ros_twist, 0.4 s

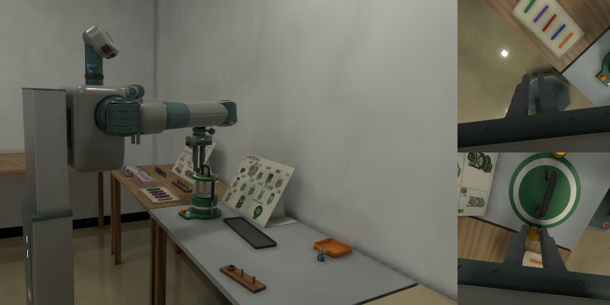R 594 138 972, 0 -1 -100, -100 -6 0, 25. L 392 436 1076, 0 0 -100, 67 -74 0, 16. Base. Camera -354 -1345 1348, 60 78 -16, 80 -60 4

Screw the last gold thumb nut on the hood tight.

right_twist: {linear: {x: 0.000, y: 0.002, z: 0.002}, angular: {x: 0.01, y: 0.02, z: 1.28}}
right_gripper: {position: 0.040}
left_twist: {linear: {x: 0.000, y: 0.000, z: 0.000}, angular: {x: 0.00, y: 0.00, z: 0.00}}
left_gripper: {position: 0.016}
cmd_vel: {linear: {x: 0.000, y: 0.000}, angular: {z: 0.000}}
